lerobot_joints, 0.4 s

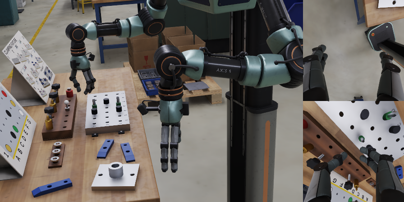R joints 1 31 94 32 -94 -123, 420 -409 92, 0 0 -100, -57 82 0, 30, tips 0 -24 145, 12 23 147, -12 23 147. L joints -8 39 116 40 -102 74, 370 371 162, 0 0 -100, -55 -84 -1, 126, tips 0 75 145, 12 -74 147, -12 -74 147. Torso joints 944. Base. Camera 762 1272 692, -33 -87 -37, -92 38 -6
{"right_j1.pos": 0.5, "right_j2.pos": 31.4, "right_j3.pos": 93.9, "right_j4.pos": 31.5, "right_j5.pos": -93.7, "right_j6.pos": -122.9, "right_grip.pos": 23, "right_thumb_x.pos": 0.0, "right_thumb_y.pos": -23.6, "right_thumb_z.pos": 145.4, "right_index_x.pos": 11.5, "right_index_y.pos": 23.4, "right_index_z.pos": 146.9, "right_middle_x.pos": -11.5, "right_middle_y.pos": 22.8, "right_middle_z.pos": 146.5, "left_j1.pos": -8.5, "left_j2.pos": 39.4, "left_j3.pos": 116.2, "left_j4.pos": 39.6, "left_j5.pos": -101.7, "left_j6.pos": 73.5, "left_grip.pos": 100, "left_thumb_x.pos": 0.0, "left_thumb_y.pos": 75.1, "left_thumb_z.pos": 145.5, "left_index_x.pos": 11.5, "left_index_y.pos": -74.1, "left_index_z.pos": 146.5, "left_middle_x.pos": -11.5, "left_middle_y.pos": -74.1, "left_middle_z.pos": 146.5, "t1.pos": 943.5, "forward.pos": 0.0, "left.pos": 0.0, "turn_left.pos": 0.0}

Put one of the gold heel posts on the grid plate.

{"right_j1.pos": 23.2, "right_j2.pos": 25.4, "right_j3.pos": 67.2, "right_j4.pos": 23.4, "right_j5.pos": -92.6, "right_j6.pos": -129.5, "right_grip.pos": 24, "right_thumb_x.pos": 0.0, "right_thumb_y.pos": -24.8, "right_thumb_z.pos": 145.2, "right_index_x.pos": 11.5, "right_index_y.pos": 24.0, "right_index_z.pos": 147.3, "right_middle_x.pos": -11.5, "right_middle_y.pos": 23.2, "right_middle_z.pos": 146.5, "left_j1.pos": -8.7, "left_j2.pos": 39.7, "left_j3.pos": 116.4, "left_j4.pos": 39.8, "left_j5.pos": -101.6, "left_j6.pos": 73.8, "left_grip.pos": 100, "left_thumb_x.pos": 0.0, "left_thumb_y.pos": 75.2, "left_thumb_z.pos": 145.4, "left_index_x.pos": 11.5, "left_index_y.pos": -74.1, "left_index_z.pos": 146.5, "left_middle_x.pos": -11.5, "left_middle_y.pos": -74.1, "left_middle_z.pos": 146.5, "t1.pos": 943.5, "forward.pos": 0.0, "left.pos": 0.0, "turn_left.pos": 0.0}
